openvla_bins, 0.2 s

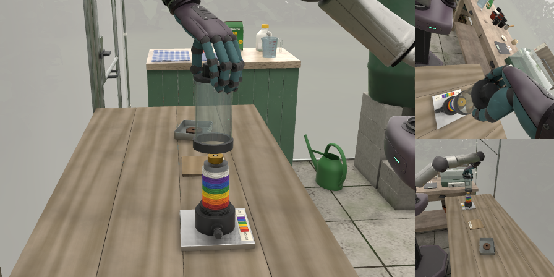R 13 -103 837, 0 94 34, 76 22 -61, 63, tips 15 8 125, 21 85 125, 4 86 125, -12 79 121, -28 81 109. Base. Camera 499, 0 -94 -35

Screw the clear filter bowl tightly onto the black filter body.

128 128 128 129 128 128 127 128 128 128 128 128 128 128 128 128 128 128 128 128 128 128 128 128 128
